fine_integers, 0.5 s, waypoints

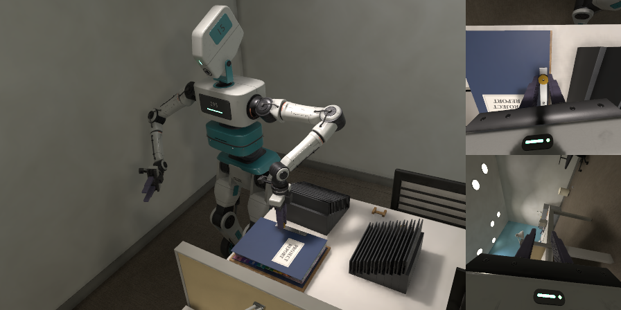R 523 -156 849, 80 60 0, 4 -5 -100, 40. L 286 472 821, 0 0 -100, -96 -28 0, 24. Base. Camera 1268 1259 1891, -60 -63 -50, -68 73 -11
52312,-15568,84887,-14769,6830,-7739,3967,28592,47186,82098,-25126,18820,13,2438,0,0,0

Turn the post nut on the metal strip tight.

52312,-15565,84890,-14770,6832,-7740,3967,28591,47187,82105,-24209,19985,7,1850,-16,-3,-1
